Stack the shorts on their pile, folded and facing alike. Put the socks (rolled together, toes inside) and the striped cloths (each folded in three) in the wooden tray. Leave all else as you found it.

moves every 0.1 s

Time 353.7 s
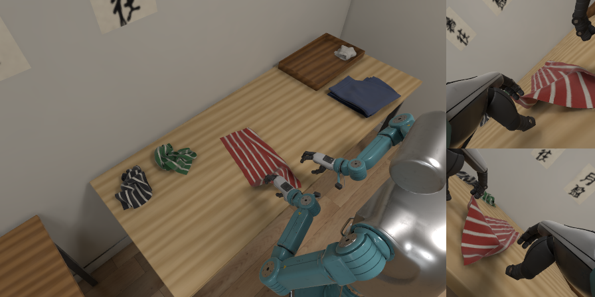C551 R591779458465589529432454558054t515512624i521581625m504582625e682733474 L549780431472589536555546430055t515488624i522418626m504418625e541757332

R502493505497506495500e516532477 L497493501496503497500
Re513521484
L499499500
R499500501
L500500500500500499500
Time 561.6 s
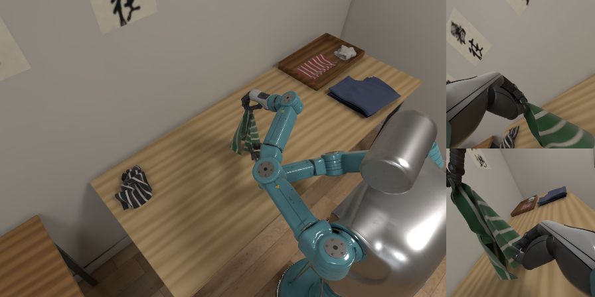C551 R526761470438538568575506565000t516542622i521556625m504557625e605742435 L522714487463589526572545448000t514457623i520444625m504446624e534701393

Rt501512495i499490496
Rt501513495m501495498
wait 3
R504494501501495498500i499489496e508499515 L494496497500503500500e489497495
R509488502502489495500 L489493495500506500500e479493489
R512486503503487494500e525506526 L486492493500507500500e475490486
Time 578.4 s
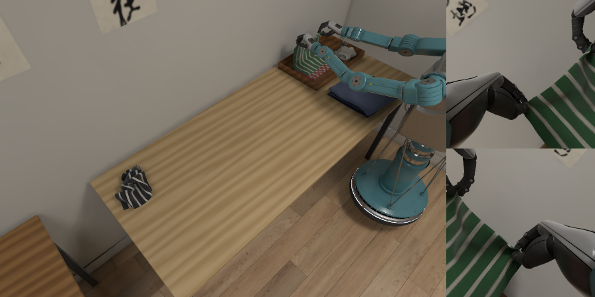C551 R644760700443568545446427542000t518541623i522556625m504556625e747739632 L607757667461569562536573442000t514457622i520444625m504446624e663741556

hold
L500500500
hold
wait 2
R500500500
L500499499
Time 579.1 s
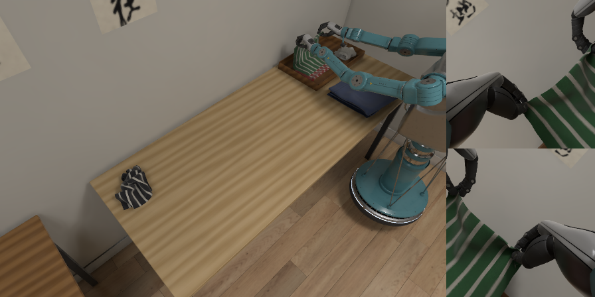C551 R644760700443568545446427542000t518541623i522556625m504556625e745738631 L607757667461569562536573442000t514457622i520444625m504446624e664740557

hold
hold
hold
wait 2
R501505500 L501506499
R502510499e502506499 L502511498
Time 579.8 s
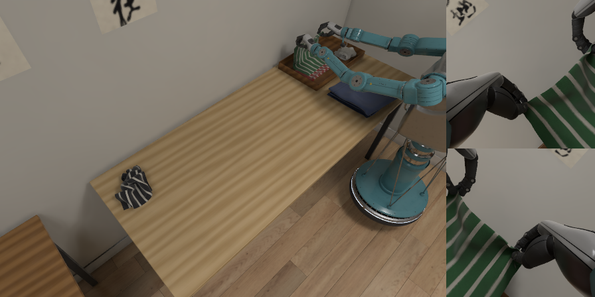C551 R644761700442568545446427541000t518541623i522556625m504556625e745738630 L607758666461568562536573442000t514457622i520444625m504446624e664741557

R504512496e511513504 L505512495
R507511493499500499500e518517508 L508510492499500499500
R508510490498500498500 L510510489498500499500
R509510489498500498500 L510510488498500499500
R509511488498500498500 L510512488498500499500
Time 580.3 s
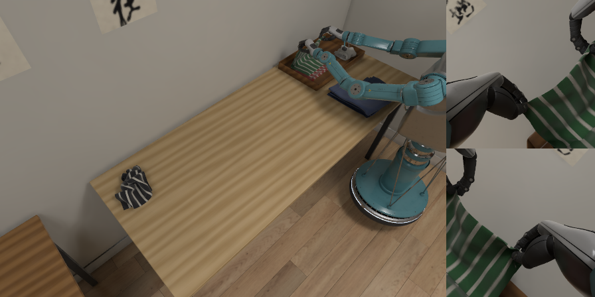C551 R647766696444570544445429543000t518541623i522556625m504556625e753746633 L611764662462570560537571440000t514457622i520444625m504446624e664750551

R510511488498501498500 L511512488497499498500e498515485
R510511488498502497500 L512512488497498498500e499514486
R510511488498502497500 L512512487497498498500e501514487
R510510488498501498500 L512512487497499498500
R510511488498501498500 L511512487498499498500
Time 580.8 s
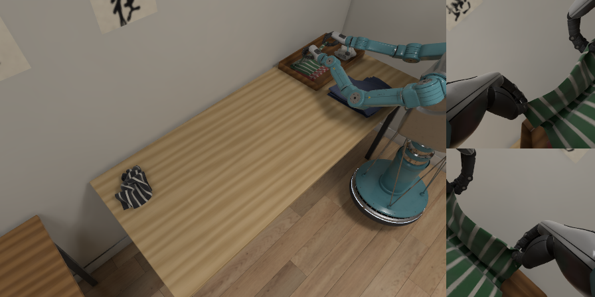C551 R652772691448574543443433547000t518541623i522556625m504556625e761753634 L617770656463574556541567438000t514457622i520444625m504446624e664758543

R509512489498502497500 L511513488498498499500
R509513490498502497500 L509514489497498499500
R509513490498502498500 L510514490497498498500
R509513490498502498500 L510514489497498498500
R508512490498503498500 L510515489497497498500
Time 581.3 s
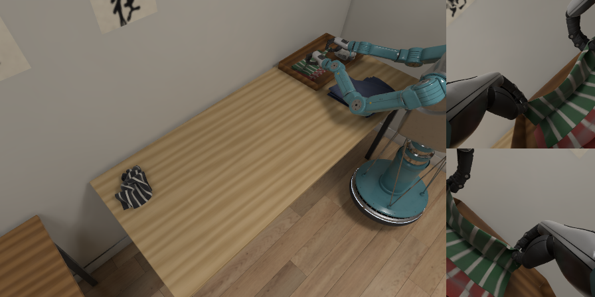C551 R658779685453578542442437551000t518541623i522556625m504556625e765759632 L623778649463578551545562437000t514457622i520444625m504446624e667765538

R508513490498503497500 L509515490497497498500
R507514490497502497500 L509514491497498498500
R507513492497502498500 L508515491497498498500
R506513492498502498500 L507515492497497498500
R506512493498502497500 L507514493498498498500
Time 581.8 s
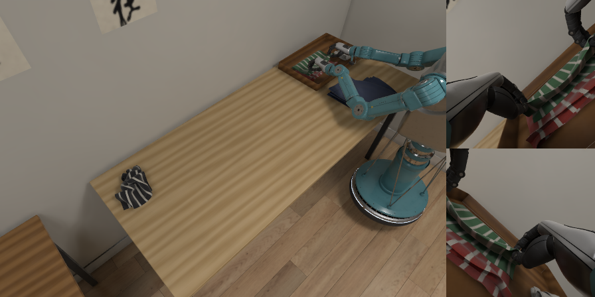C551 R662786680458582540441442557000t518541623i522556625m504556624e768763629 L627786644464582545551557436000t514457622i520444625m504446624e671769535

R504508495 L505508496499499499500
R501503498499501499500e501499501 L501504498
Re500498502 L500500500
hold
hold
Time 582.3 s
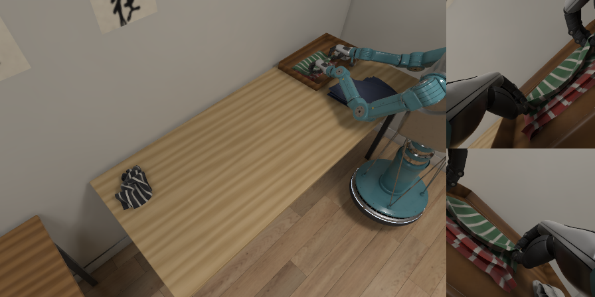C551 R663788679461583540441444559000t518541623i522556625m504556624e768764629 L628788643464583544552556436000t514457623i520444625m504446624e672770535

hold
R500500500
hold
R502502499500501501500 L501502499500498500500
R504503497500503501500 L502504497500497500500
R505504496500504500500 L503505496500496499500e503502498
R504503497500504500500t499514494 L502505496e500501498
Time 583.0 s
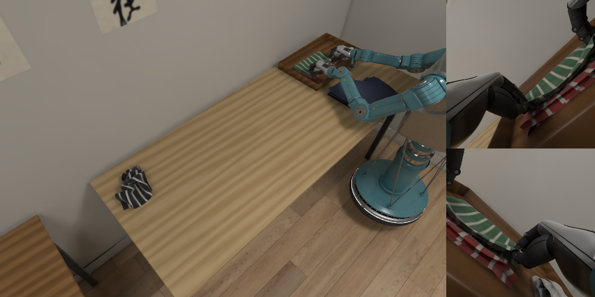C551 R665789678462583541444444561000t518541623i522556625m504556624e769765628 L629789642463583542555556438000t514457623i520444625m504446624e674771534

R502502498500502500500t499510497i499491497m500496499 L500503498499498500500t502491496i500510496m500502499e499500499
R500500500t498500500i499498499m500501500 L500501500t501501500i501502499m500498501
R499498501500500499500t497494501i500502500m500503500 L499498501t501508502i501498500m500495501
R499498501499500499500t497492501i500503500m500504500 L500498500499500499500t500509502i500497500m500495501
R499498500t498490502i500506501m500506501 L499498500t500511502i500494501m500494501
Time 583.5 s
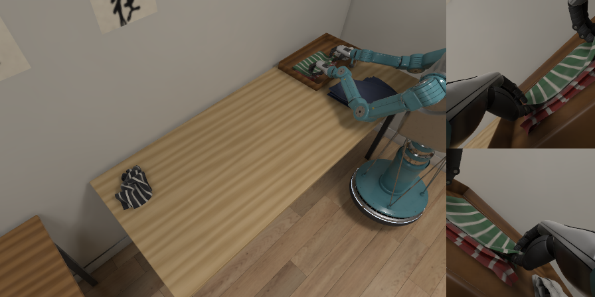C551 R665789677463583541444445562008t515535624i521558625m504559625e768765627 L629789641463584540556555438008t515464624i521442625m504441625e673771535

R500498501t499495501i500504501m500503501 L499498501t500505501i500497501m500497501
R500498501500500499500t500495500i500505500m500505500 L499498501t500505500i500495500m500495500
R499498501499500499500t500499500i500502500m500501500 L500498501499500499500t500501500i500498500m500499500
R499498501t500495500i500505500m500505500 L500498501t500505500i500495500m500495500
R499498501t500498500i500502500m500502500 L499498501t500502500i500498500m500499500
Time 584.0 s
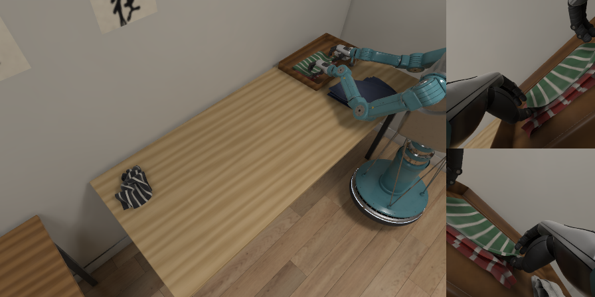C551 R665788678464584540444446562021t515529625i521565626m504565625e768764628 L629788642464584540557554437020t515471625i521435626m504436625e673770535

R500498501t500495500i500505500m500506500 L499498501t500506500i500494500m500494500
R499498501499500499500i500504500
hold
hold
L500500500
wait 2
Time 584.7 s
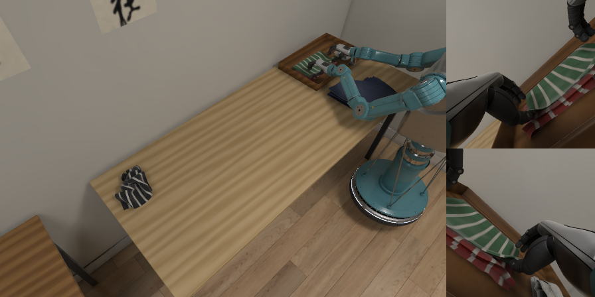C551 R664788678465585539443447563029t514525625i521569626m504570625e767764629 L628788642464584540557554437030t515475625i521430626m504431625e672770536

R502500497499500499500t501498500i500501500 L502499498498500499500t500501500m500499500
R505499495498500498500m500501500 L504499496497500498500t500502500i500499500
R506499494497500498500i500501500 L505499495497500497500m500499500
R505499494497500498500t500498500i500502500m500502500 L505499494497500497500i500498500m500499500e493497496
R504499494497500498500 L504499494497500497500m500499500e490496495
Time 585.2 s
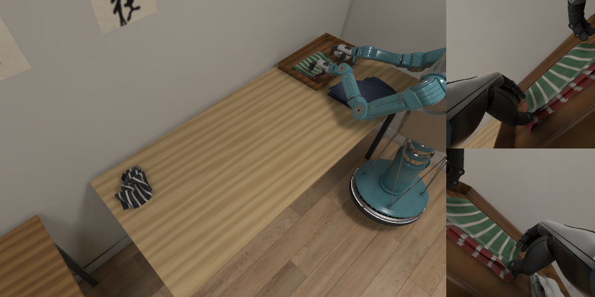C551 R667787675467587536442451565033t515523625i521571626m504571625e769764629 L631787640467588536559548435033t515477625i521429626m504429625e671769535

R505499494498500497500t500498500m500502500 L504499495498500498500t501502500i500498500m500498500e491496496
R505500494498500497500i500501500 L505499495497500498500
R505497495497500498500t500498500i500502500m500502500 L505497495497500498500m500498500
R504490496497500498500t500498500 L503490496498500498500t500502500i500498500m500498500e491495499
R503482498498500498500t500498500i500502500 L502482497498500498500e485490500
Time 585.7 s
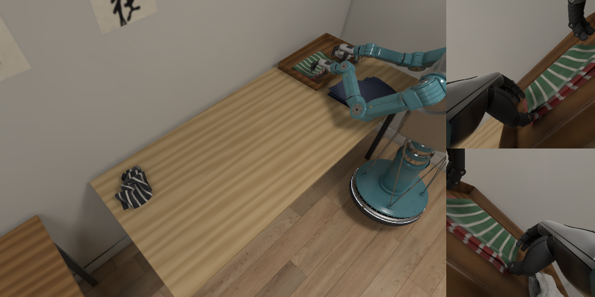C551 R670785673471590532440457567038t515520625i521573626m504574625e770764630 L633785637470590532560544433038t515479625i521427626m504427626e667768533

R501478498498500498500t500498500i500502500m500502500 L502478498498500498500t500503500i500498500m500498500e487488503
R502476497t500498500 L502476498498500498500t500502500
R504469495499500499500t500498500i500502500m500502500 L504470496t500503500i500498500m500498500
R506463493t500498500e499490510 L506463493
R507459491t500498500i500502500m500502500e499488511 L508458491t500502500i500498500m500498500
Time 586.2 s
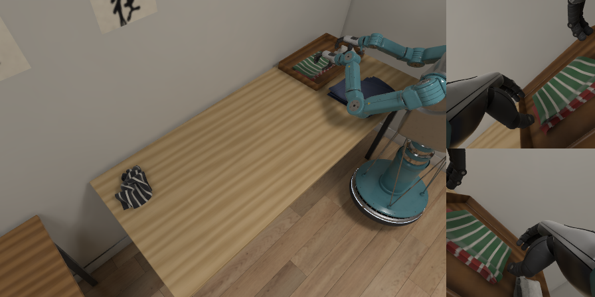C551 R672769670473591531439459568043t515518625i521576626m504576626e769760634 L635769635472591530561541432044t515483625i521424626m504424626e662763535

R508461491 L508461492
R505475495 L505476495
L501491498
hold
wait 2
B500501500
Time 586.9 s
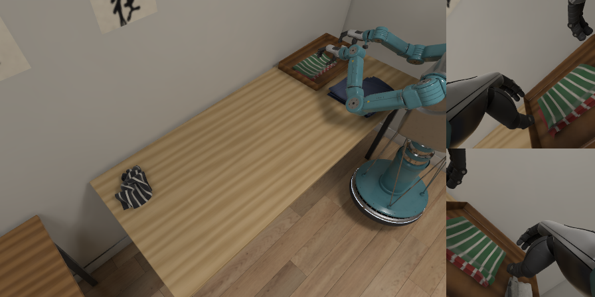C551 R673760668473591530439459568045t515517625i521577626m504577626e769757636 L637760633472591530561541432045t515483625i521423626m504423626e660760536

B500504500
B500507500
B500511500
B500515500
L500500500 B500519501
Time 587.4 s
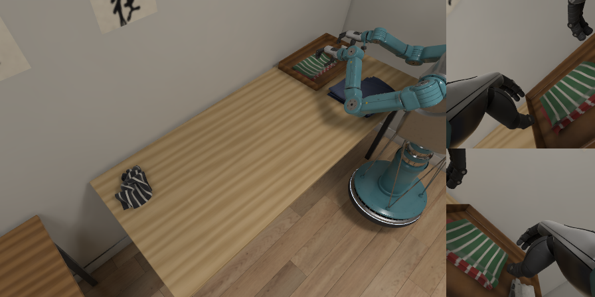C551 R670760665473591530439459568045t515517625i521577626m504577626e765757633 L634760630472591530561541432045t515483625i521423626m504423626e657760533

B500522501
B500525500
B499529500
B499533501
B500536501
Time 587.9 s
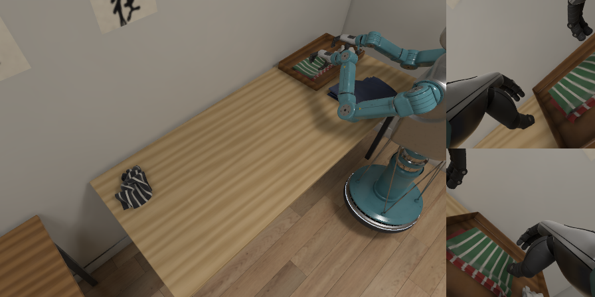C551 R659760655473591530438459567045t515517625i521577626m504577626e754757623 L622760619472591530561541432045t515483625i521423626m504423626e646760523

B500539500
R500500500 B500542500
B500545501
B500548501
B499551501
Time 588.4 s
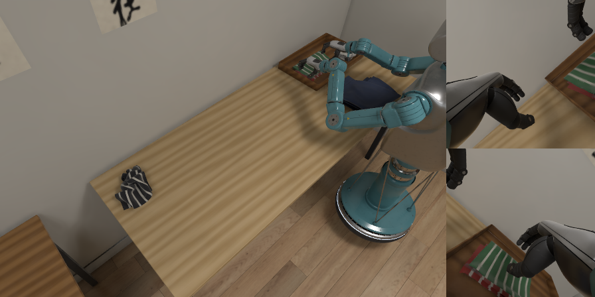C551 R641760639473591530438459567045t515517625i521577626m504577626e736757607 L604760603472591530562541433045t515483625i521423626m504423626e628760507

B499554501
B500556501
B500559501
B500561501
B499563501
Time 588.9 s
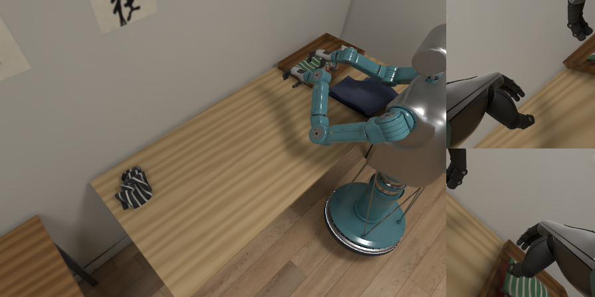C551 R619760619473591530438459567045t515517625i521577626m504577626e712757586 L583760584472591530562541433045t515483625i521423626m504423626e605760485

B499565501
B499567501
B500568501
B500570501
B500571501
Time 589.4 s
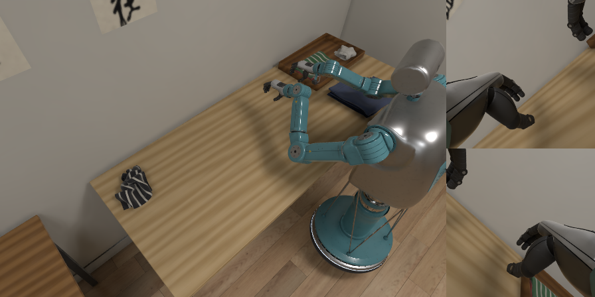C551 R589760591472591530438459567045t515517625i521577626m504577626e684757560 L553760555472591530562541433045t515483625i521423626m504423626e577760459

B499572501
B499573501
B499574502
B500575502
B500575501
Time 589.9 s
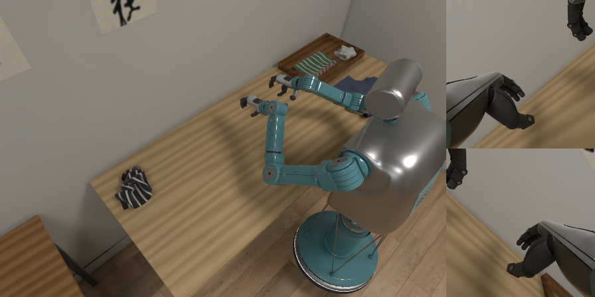C551 R558760563472591530437459566045t515517625i521577626m504577626e654757533 L522760527472591530563541433045t515483625i521423626m504423626e547760431

B499575501
B499575501
B499575501
B500574501
B500573501
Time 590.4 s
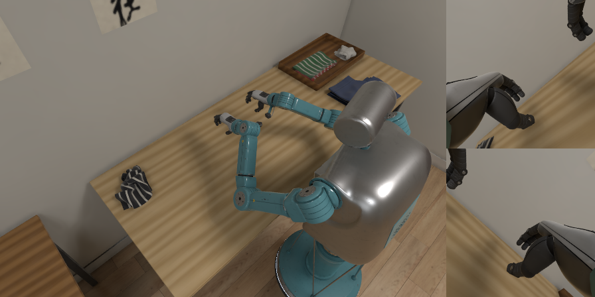C551 R527760534472591530437459566045t515517625i521577626m504577626e623757504 L491760498472591529563541434045t515483625i521423626m504423626e517760402

B500573501
B499572501
B499571502
B499570502
B500568501
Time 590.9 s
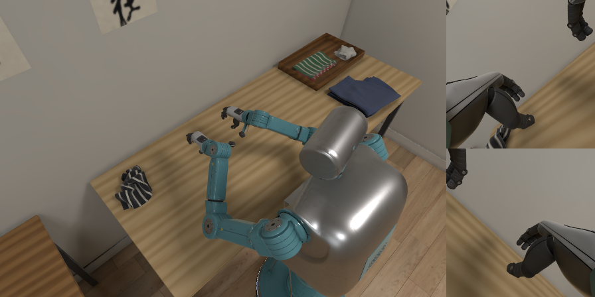C551 R498760506472591530437459566045t515517625i521577626m504577626e593757477 L462760470472591529563541434045t515483625i521423626m504423626e488760374

B500566501
B499565501
B499563501
B500561501
B500558501
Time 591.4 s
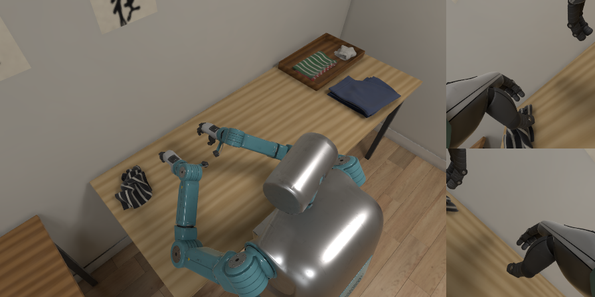C551 R471760481472591530437459566045t515517625i521577626m504577626e567757452 L436760445471591529563541434045t515483625i521423626m504423626e462760349

B500556501
B499553501
B499551501
B500548500
B500545500
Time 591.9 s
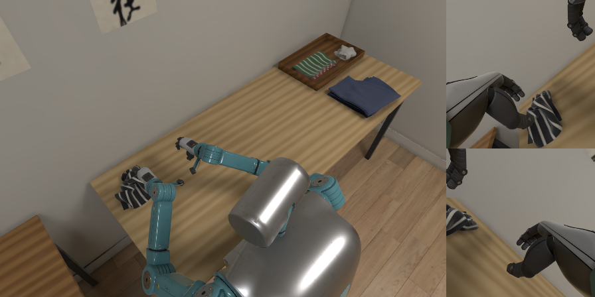C551 R450760461472591530436459565045t515517625i521577626m504577626e546757432 L415760424471591529564541434045t515483625i521423626m504423626e441760329

B500542501
B500538501
B500535501
B499532500
B499529500
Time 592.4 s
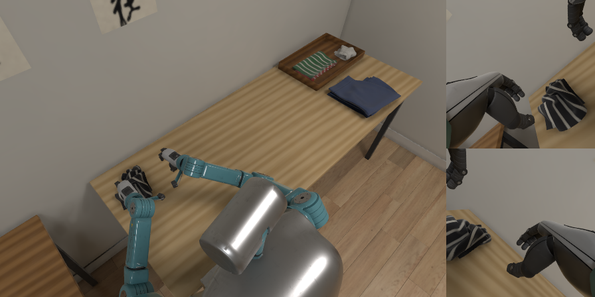C551 R436760447472591529436459565045t515517625i521577626m504577626e531757418 L401760411471591529564541435045t515483625i521423626m504423626e427760314

B500525501
B500521501
B500518500
B500514500
B500510500
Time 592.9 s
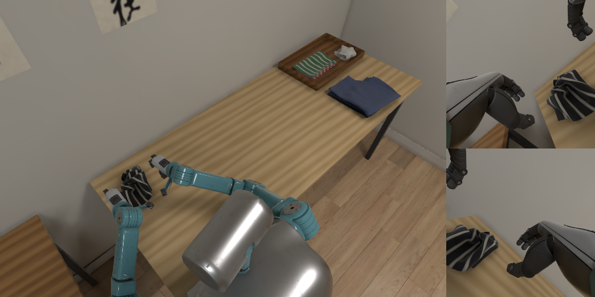C551 R426760438472591530436459565045t515517625i521577626m504577626e523757410 L391760401471591529564541435045t515483625i521423626m504423626e418760306

B500507500
hold
hold
hold
hold
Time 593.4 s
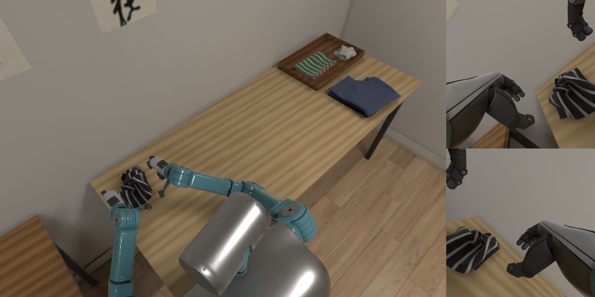C551 R425760437472591529436459565045t515517625i521577626m504577626e521757409 L390760400471591529564541435045t515483625i521423626m504423626e417760305

hold
R501505504498497497500 L497510510496504497500
R503510509495494495500i500499500m501499500 L495521521492508494500t500499500i500501500m500501500e495486513
R504512512494493494500 L493525526490509493500e495481518
R504512512494492494500t500501500m500499500 L493525525490509493500t500498500
